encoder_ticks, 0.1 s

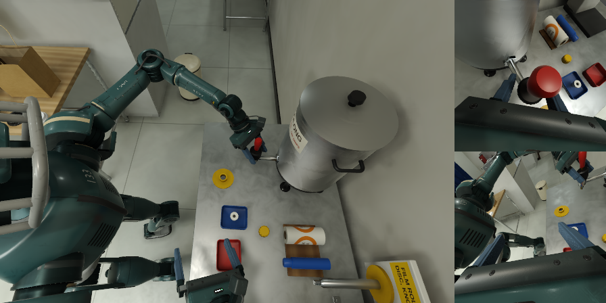R joints 53 47 -24 109 -54 89 -22, 377 -134 292, -21 86 -46, 95 7 -30, 110. L joints 102 49 -106 92 -73 41 -14, 591 162 160, 43 -52 -74, -77 -64 0, 57. Torso joints 335. Base. Camera 421 -180 839, 8 48 -87, 99 -14 1
2653,2584,1778,3287,1434,3066,1795,110,3209,2606,837,3092,1218,2514,1894,57,335,0,0,2048

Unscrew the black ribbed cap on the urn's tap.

2652,2585,1778,3287,1434,3066,1794,110,3069,2578,1035,2961,1334,2703,1551,57,335,0,0,2048
